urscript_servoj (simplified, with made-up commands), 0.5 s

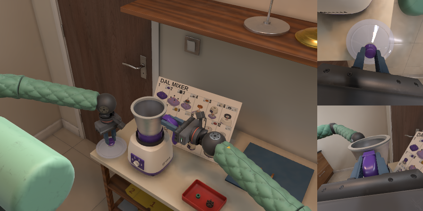R joints 77 40 -83 112 -15 19 -85, 696 113 289, -1 100 0, 100 1 0, 29. L joints 101 70 -113 123 86 -77 -49, 617 375 85, 0 0 -100, -98 21 0, 25. Torso joints 694. Base. Camera -12 -413 1039, 62 50 -61, 63 -78 0
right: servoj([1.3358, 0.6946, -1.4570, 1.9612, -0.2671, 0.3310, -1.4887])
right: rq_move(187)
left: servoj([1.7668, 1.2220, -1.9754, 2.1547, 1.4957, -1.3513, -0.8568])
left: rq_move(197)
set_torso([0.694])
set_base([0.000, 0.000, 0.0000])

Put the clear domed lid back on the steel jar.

right: servoj([1.3256, 0.6943, -1.4506, 1.9616, -0.2681, 0.3298, -1.4965])
right: rq_move(254)
left: servoj([1.8705, 1.2367, -1.9348, 2.1714, 1.5968, -1.4505, -0.8693])
left: rq_move(254)
set_torso([0.696])
set_base([0.000, 0.000, 0.0001])
